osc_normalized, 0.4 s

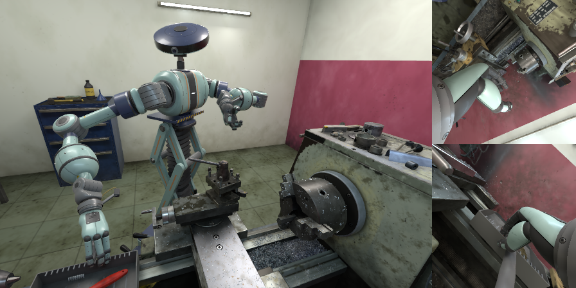R 241 -671 53, 28 -28 -92, 83 -41 38, 5, tips 17 36 124, 22 58 126, 8 54 126, -12 51 121. L 423 -133 375, 57 -74 34, -20 28 94, 35, tips 15 -22 125, 24 -72 125, 6 -72 125, -10 -40 66. Camera 687 -883 578, -40 83 -39, 90 44 3

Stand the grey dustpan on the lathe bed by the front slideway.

[-0.009, 0.008, 0.284, 0.000, 0.000, 0.000, 0.40, -0.007, -0.062, 0.001, -0.003, 0.049, 0.000, -0.021, 0.063, -0.005, 0.000, 0.084, 0.001, 0.000, 0.000, 0.000, 0.000, 0.000, 0.000, 0.27, 0.000, 0.000, 0.000, 0.000, 0.000, 0.000, 0.000, 0.000, 0.000, 0.000, 0.000, 0.000]
